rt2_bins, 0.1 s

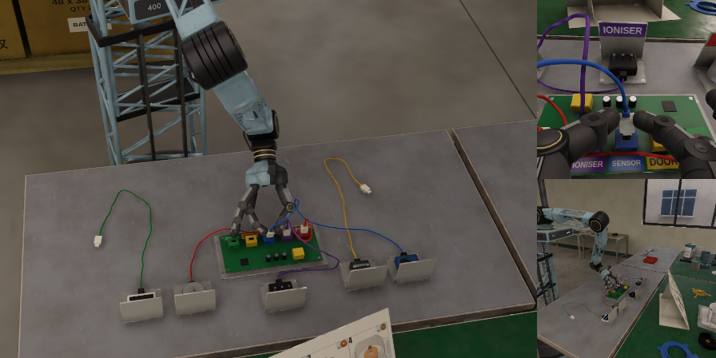R 648 55 74, 81 -30 -51, -34 -94 1, 13, tips 0 -19 175, 30 94 176, 0 17 176, -30 95 176. Camera 1680 -547 1569, -59 33 -74, 45 89 4

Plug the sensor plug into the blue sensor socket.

0 127 128 127 128 128 127 255 128 128 128 128 128 128 128 128 128 128 128 128
